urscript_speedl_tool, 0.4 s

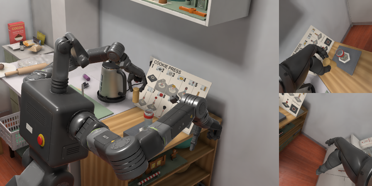R 267 784 1110, 0 100 0, 76 0 65, 96, tips 15 -12 123, 23 106 124, 6 106 125, -10 40 66, -21 39 60. L 23 849 1631, 0 100 -1, -98 0 -18, 29, tips 15 -24 125, 24 -67 125, 6 -67 125, -10 -41 62, -22 -39 57. Base. Camera 1114, 2 47 88, 100 -4 0

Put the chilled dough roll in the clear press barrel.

speedl(in_tool([-0.002, 0.001, 0.001, 0.00, 0.00, 0.00]), a=5) # right
rq_move(0) # right
set_thumb([0.000, 0.000, 0.000]) # right
set_index([0.000, 0.000, 0.000]) # right
set_middle([0.000, 0.000, 0.000]) # right
set_ring([0.000, 0.000, 0.000]) # right
set_little([0.000, 0.000, 0.000]) # right
speedl(in_tool([0.107, -0.126, 0.021, 0.00, 0.00, 0.00]), a=5) # left
rq_move(188) # left
set_thumb([0.000, 0.000, 0.000]) # left
set_index([0.000, 0.000, 0.000]) # left
set_middle([0.000, 0.000, 0.000]) # left
set_ring([0.000, 0.000, 0.000]) # left
set_little([0.000, 0.000, 0.000]) # left
set_base([0.000, 0.000, 0.000])
